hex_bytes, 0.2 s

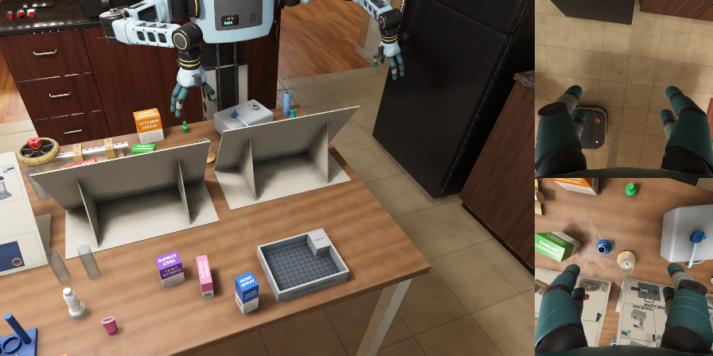R -211 667 1094, 0 100 0, 83 0 56, 112, tips 19 -66 131, 19 66 131, -19 66 131, -19 -66 131. L 531 735 1537, 23 96 13, 46 1 -89, 110, tips 19 63 131, 19 -63 131, -19 -62 131, -19 63 131. Base. Camera 1731, 2 66 75, 100 -3 0

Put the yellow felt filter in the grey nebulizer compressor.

80080080080080080000080080080080080080080080080080080080083C80286980980781E03D800800800800800800800800800800800800800800800
